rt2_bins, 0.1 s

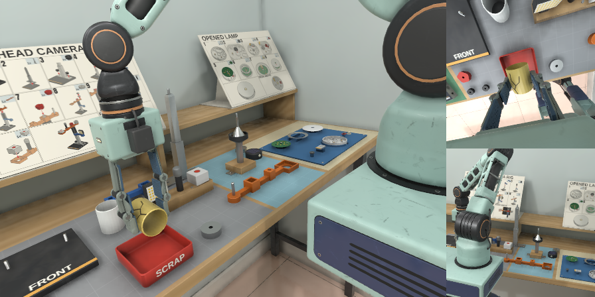R 382 238 957, -1 -1 -100, 8 -100 1, 50. Base. Camera -57 391 1227, 74 -57 -35, -64 -77 -9

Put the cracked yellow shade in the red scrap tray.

0 128 128 123 128 128 128 165 128 128 128
